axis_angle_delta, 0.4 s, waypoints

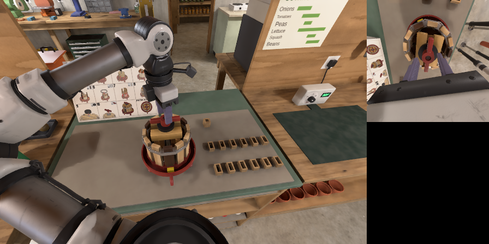R 607 -1 1140, 0 -1 -100, -92 -38 0, 45. Base. Camera 250 -11 1471, 69 -10 -72, -14 -99 0

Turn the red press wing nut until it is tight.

position: 0.0 -0.1 6.7; rotation: 0.83 0.55 -0.09 0.7
base: 0.0 0.0 0.0
